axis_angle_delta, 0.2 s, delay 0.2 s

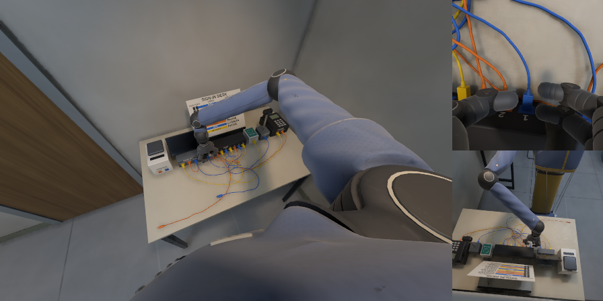R 741 -155 54, 5 -9 -99, -2 100 -9, 22, tips 0 -23 159, 15 21 160, -15 21 160. Base. Camera 129 -34 938, 56 -23 -79, -38 -92 0

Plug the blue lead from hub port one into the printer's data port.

position: -1.9 0.1 2.3; rotation: -0.18 0.98 0.04 0.1; gripper: 2.2; thumb: 0.0 0.1 0.0; index: 0.0 0.0 0.0; middle: 0.0 0.0 0.0
base: 0.0 0.0 0.0
